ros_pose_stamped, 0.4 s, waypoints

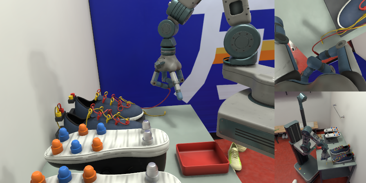R 456 56 111, 3 2 -100, 89 -45 2, 83, tips 0 -126 136, 8 0 130, 0 -24 98, -8 0 129. Base. Camera -122 708 433, 72 -60 -34, -66 -75 -7
pose: {position: {x: 0.4556, y: 0.0556, z: 0.1108}, orientation: {x: -0.853, y: -0.522, z: -0.017, w: 0.001}}
gripper: {position: 0.0834}
thumb: {thumb_x: 0.0000, thumb_y: -0.1262, thumb_z: 0.1356}
index: {index_x: 0.0079, index_y: 0.0000, index_z: 0.1297}
middle: {middle_x: 0.0000, middle_y: -0.0238, middle_z: 0.0980}
ring: {ring_x: -0.0077, ring_y: 0.0000, ring_z: 0.1293}
base: {forward: 0.0000, left: 0.0000, turn_left: 0.000}

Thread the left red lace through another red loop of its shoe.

pose: {position: {x: 0.3973, y: 0.0661, z: 0.0384}, orientation: {x: -0.862, y: -0.503, z: 0.025, w: 0.049}}
thumb: {thumb_x: 0.0000, thumb_y: -0.1262, thumb_z: 0.1355}
index: {index_x: 0.0013, index_y: 0.0000, index_z: 0.1240}
middle: {middle_x: 0.0000, middle_y: -0.0239, middle_z: 0.0980}
ring: {ring_x: -0.0011, ring_y: 0.0000, ring_z: 0.1235}
